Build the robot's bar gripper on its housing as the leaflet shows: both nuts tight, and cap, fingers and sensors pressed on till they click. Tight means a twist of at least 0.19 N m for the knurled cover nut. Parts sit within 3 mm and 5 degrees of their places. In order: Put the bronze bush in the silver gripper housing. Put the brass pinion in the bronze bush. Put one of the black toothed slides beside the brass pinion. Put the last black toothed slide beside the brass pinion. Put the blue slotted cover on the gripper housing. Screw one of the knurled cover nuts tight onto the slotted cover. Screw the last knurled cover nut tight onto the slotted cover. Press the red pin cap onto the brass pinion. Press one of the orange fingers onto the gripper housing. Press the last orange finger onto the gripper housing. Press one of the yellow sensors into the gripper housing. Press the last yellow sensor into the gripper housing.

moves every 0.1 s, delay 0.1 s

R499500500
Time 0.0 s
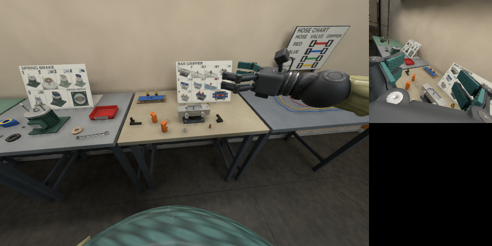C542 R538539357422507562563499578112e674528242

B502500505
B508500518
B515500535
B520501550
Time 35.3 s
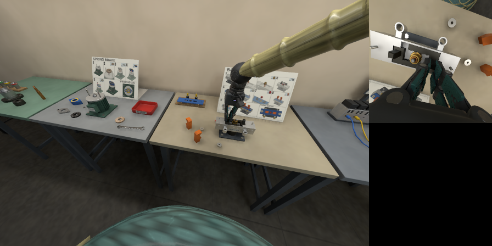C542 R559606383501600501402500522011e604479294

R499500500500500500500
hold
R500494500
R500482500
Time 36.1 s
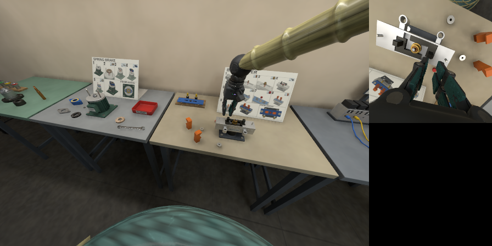C542 R556598389500600508401499510021e604479293

R467507550515471496540
R468508550514471495540
R468509549510471494525
R467510549506471492500
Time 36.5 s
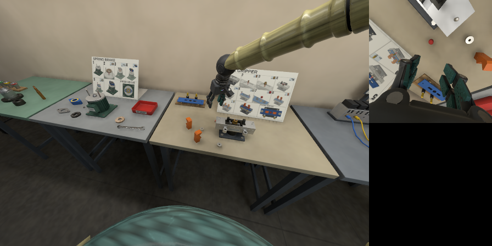C542 R542600410498596527405507469063e599485304

R467511549502471491500e485538543
R467511549497472491500
R469511548492472492500
R469511545489473493500
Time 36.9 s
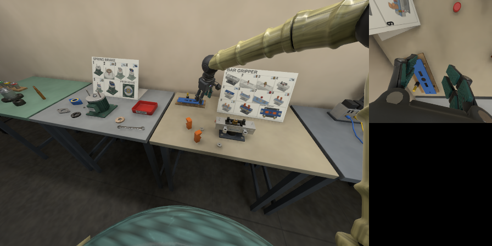C542 R528604431497596528429518432070e592501323

R471511541488475494500
R474512538488477495500
R477514533490480497500
R482516524493484498500
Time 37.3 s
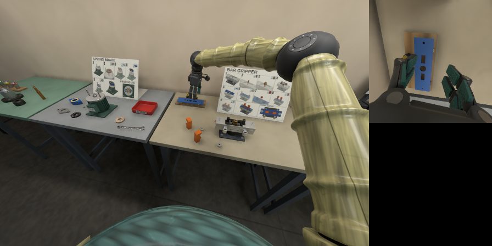C542 R516609449499600508461507408070e574525341

R488515516496489499500
R494511508498495499500
R498507502
R499503500
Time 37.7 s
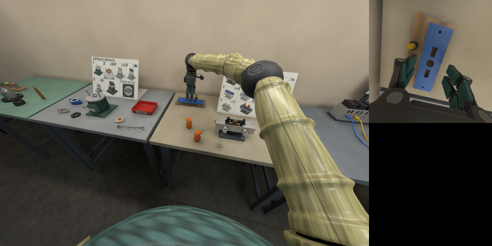C542 R510615457500600499478499403070e560541348

hold
hold
R501509500
R502517500500499500500e505511503
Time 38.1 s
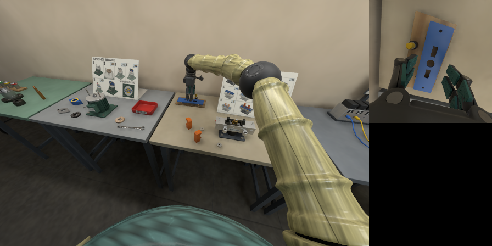C542 R510616457500600500478500403070e560541348

R502520500
R501518500
R500511500
R499506500
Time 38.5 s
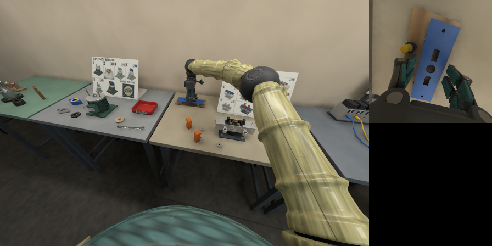C542 R511623457500600500479500402070e561545349

R500503500
hold
hold
R500499500500500500460
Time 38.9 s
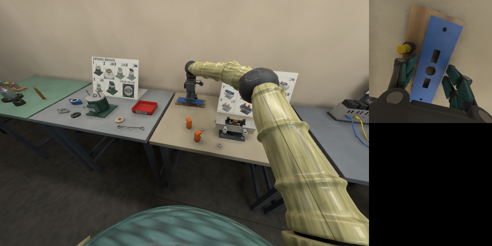C542 R511625457500600500479500402070e561546349

R500500500500500500460
R500500500500500500460
R500500500500500500460
R500500500500500500490
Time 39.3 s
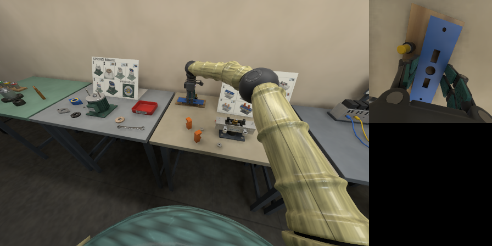C542 R511625457500600500479500402060e561546350

R500500500500500500490
R500500500500500500490
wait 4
R500487499
R501473497
R506458490
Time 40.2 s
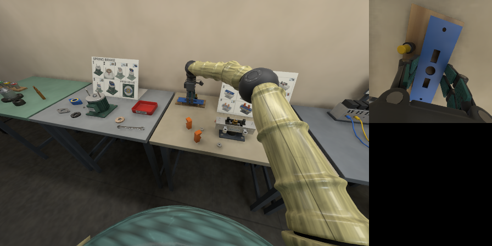C542 R511624457500600499479499402060e561545349

R512452482
R521456471e539458481
R528465461
R533476455
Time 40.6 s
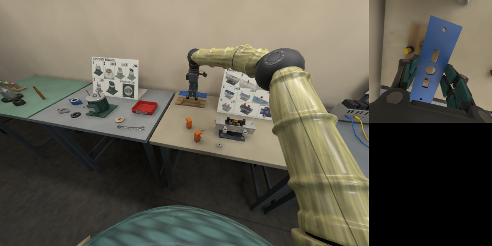C542 R516606450500600500478501402059e571529343

R533485452
R534491450e552471468
R536494450e551476466
R536495450e548479465
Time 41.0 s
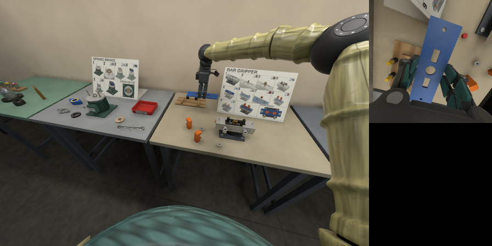C542 R530598430500600501479501402060e594513330

R535495450e545481464
R534495450e543483462
R535495450e542485460
R536496450e541488459
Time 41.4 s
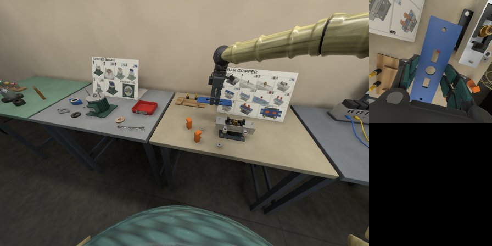C542 R546596408500600501479501402060e614504313

R535497451e539491459
R531500454
R527501460
R522506468
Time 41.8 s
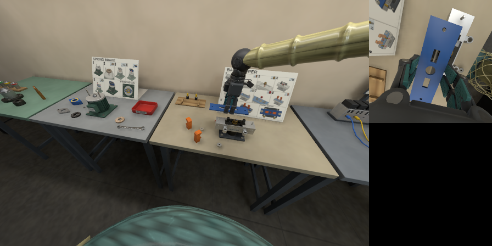C542 R560595388500600501479501402060e630500296

R516509478499500500500
R508509489
R503507496
hold
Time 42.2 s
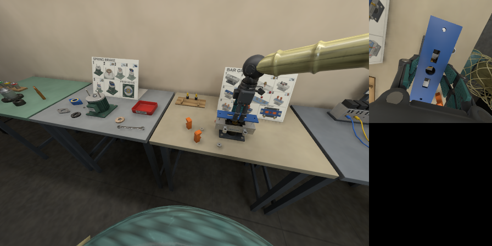C542 R568598377500600500478500402060e637500287

hold
R499499500
Re502503501
hold
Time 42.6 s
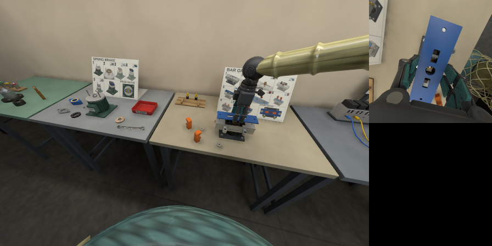C542 R568599377500600500479500402060e638500288

hold
R501502500
R501504501501500500500
R501504501
